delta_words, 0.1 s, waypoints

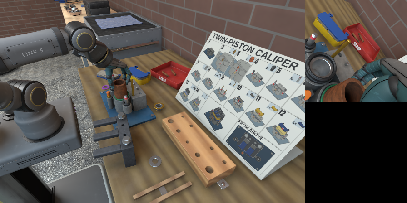R -129 326 525, -3 100 -3, 70 5 71, 40, tips 14 14 105, 21 66 105, 6 66 105. Base. Camera 457, -2 62 79, 100 3 0

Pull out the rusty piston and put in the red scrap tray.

R left 5 down 1 near 3 close 15t504542482i496475493m499479492 B500500501
